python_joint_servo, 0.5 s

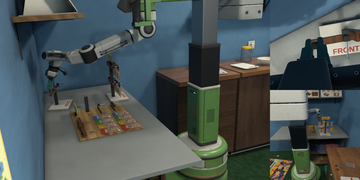R joints -5 69 78 59 -53 -73 -39, 936 -305 982, 33 -9 -94, -26 -96 0, 13. Torso joints 548. Base. Camera 899 1550 1459, -29 -91 -29, -95 31 -6
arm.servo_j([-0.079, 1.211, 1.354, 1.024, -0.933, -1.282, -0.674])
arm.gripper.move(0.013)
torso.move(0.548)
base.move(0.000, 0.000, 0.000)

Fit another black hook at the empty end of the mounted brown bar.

arm.servo_j([-0.083, 1.202, 1.359, 1.035, -0.925, -1.280, -0.684])
arm.gripper.move(0.008)
